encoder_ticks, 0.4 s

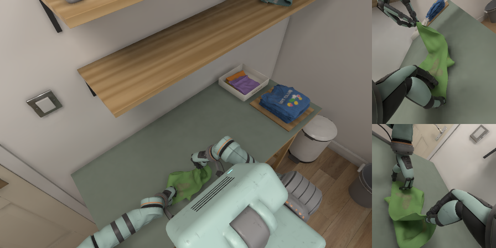R joints 22 25 -7 142 83 -131 57, 389 -163 906, 3 2 -100, 85 53 4, 0, tips 11 30 105, 16 39 104, 4 40 105. L joints 67 42 -81 118 53 -60 59, 388 -8 793, 1 -1 -100, -52 85 -1, 30, tips 12 -18 105, 17 -60 106, 3 -60 106. Torso joints 215. Base. Camera 63 92 1720, 52 -34 -78, -62 -78 -7
2296,2336,1969,3663,2997,560,2701,0,11,30,105,16,39,104,4,40,105,2813,2529,1128,3393,2653,1365,2722,30,12,-18,105,17,-60,106,3,-60,106,215,0,0,2048

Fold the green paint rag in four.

2297,2337,1969,3662,2998,560,2701,0,14,47,99,17,31,100,4,37,103,2809,2527,1127,3389,2648,1369,2720,10,12,-23,104,17,-54,106,3,-54,105,215,0,0,2048
